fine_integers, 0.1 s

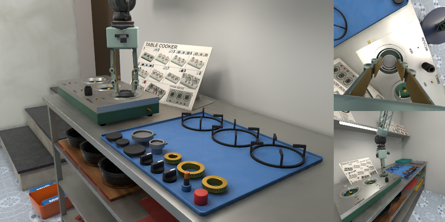R 775 -50 121, 0 0 -100, -82 58 0, 58. Base. Camera 191 -1209 427, 54 79 -30, 83 -56 0
77538,-4952,12066,-14412,27900,69,5794,0,0,0

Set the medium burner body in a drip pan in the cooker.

77552,-4944,11441,-14403,27883,47,4882,-11,2,1
